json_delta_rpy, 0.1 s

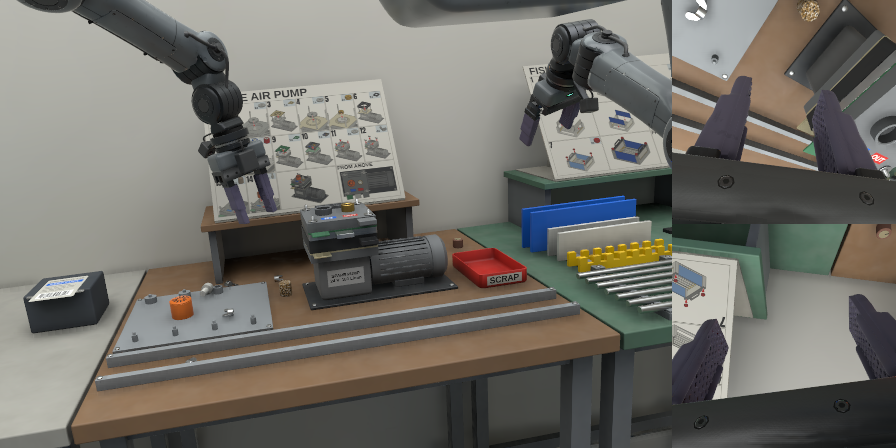R 416 -287 1135, 60 -8 -79, -17 96 -23, 94. L 355 328 1049, -2 -21 -98, 43 -89 18, 49. Base. Camera -669 340 1268, 96 -15 -24, -17 -98 -9

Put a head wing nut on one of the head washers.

{"left": {"position": {"x": -6.0, "y": 17.6, "z": -13.3}, "rotation": {"roll": -0.7, "pitch": 2.0, "yaw": 7.8}}}
